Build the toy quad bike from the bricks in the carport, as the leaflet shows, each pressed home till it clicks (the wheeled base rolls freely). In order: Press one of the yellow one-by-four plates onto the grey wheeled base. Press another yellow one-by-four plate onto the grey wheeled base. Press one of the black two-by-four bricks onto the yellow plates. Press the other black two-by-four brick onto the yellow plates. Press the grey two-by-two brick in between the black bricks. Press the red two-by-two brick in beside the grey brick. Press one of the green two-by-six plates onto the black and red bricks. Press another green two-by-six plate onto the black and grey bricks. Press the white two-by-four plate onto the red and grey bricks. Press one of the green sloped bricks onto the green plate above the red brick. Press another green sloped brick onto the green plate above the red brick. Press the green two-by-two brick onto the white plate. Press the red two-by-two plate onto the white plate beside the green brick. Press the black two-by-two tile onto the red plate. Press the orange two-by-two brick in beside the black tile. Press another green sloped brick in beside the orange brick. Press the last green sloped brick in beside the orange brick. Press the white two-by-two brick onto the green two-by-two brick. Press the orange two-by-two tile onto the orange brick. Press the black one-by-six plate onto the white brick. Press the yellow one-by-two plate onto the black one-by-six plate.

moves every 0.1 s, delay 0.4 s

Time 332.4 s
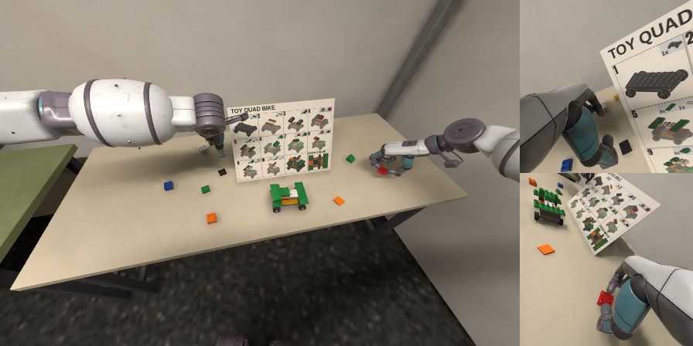C552 R630634364500600500425500566013t524534634i526580635m509555585e668541246 L463620376500600500549500413026t524474633i525410635m509445593e370543310 E506551

R447499486497513502500e499493503
R446499486497513502500t501513494i502487494m500501498e497490508
R447501484496513502500e495492513
R446499485496512502500t502514494i503486494e494492516
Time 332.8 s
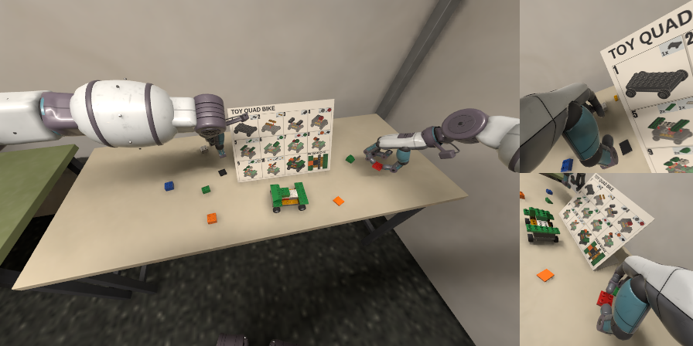C552 R616626360499600496433502574013t524534634i527579636m509555583e669536243 L463620376500600500549500413026t524474633i525410635m509445593e370543311 E506551

R447500485496512501500e492494520
R447500485496513501500t501515494i502485493m500500499e491497522
R447500485496513501500e489498526
R447500485496513501500e486500530
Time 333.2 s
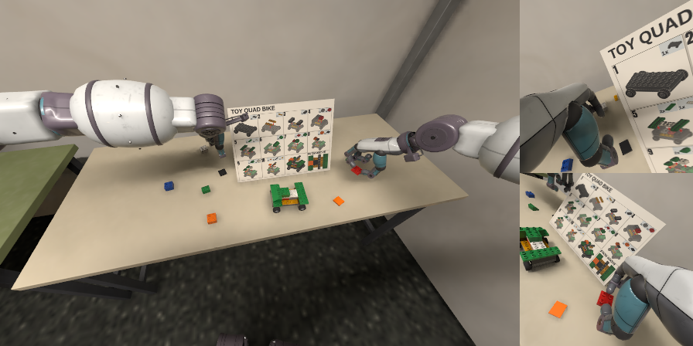C552 R594626354496600492448505585013t524534634i526579636m509556581e667532246 L463620376500600500549500413026t524474633i525410635m509445593e370543311 E506551

R447500485495513500500e483499535
R446500486495512500500e480501538 Le500498500
R447501486495512500500e478502539
R450501487496512500500t502516493m500500499e474503540
